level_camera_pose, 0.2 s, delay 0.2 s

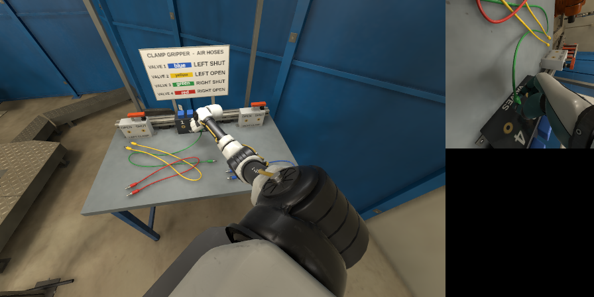R -128 625 692, 3 75 66, -93 26 -25, 3, tips 15 35 124, 16 60 125, 6 45 63, -10 43 56, -22 42 51. Base. Head -48 49. Camera 688, 0 76 65, 100 0 0
R468656423503575566407526475003t500500500i500500500m500500500r500500500l500500500 B500500500 E500500

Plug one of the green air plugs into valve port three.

R468656424503574567407526476000t500516495i503482493m500499501r500499500
